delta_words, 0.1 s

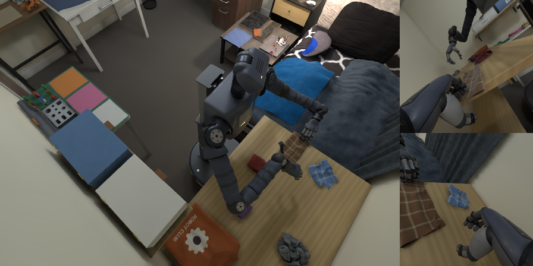R 482 1212 338, 6 100 -1, 98 -6 -18, 46, tips 15 16 124, 21 77 125, 4 77 125, -13 78 121, -28 79 109. L 657 1334 616, -34 82 -46, 49 57 66, 50, tips 15 -15 124, 21 -79 125, 4 -80 126, -12 -80 122, -28 -82 109. Base. Camera 1310, -3 90 44, 100 3 0

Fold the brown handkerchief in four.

R right 0 open 1t500500500i500500500m500500500r500500500l500500500 L left 2 up 1 near 3 tipaway 0 close 1t500500500i500500500r500500500l501500500 B500500500
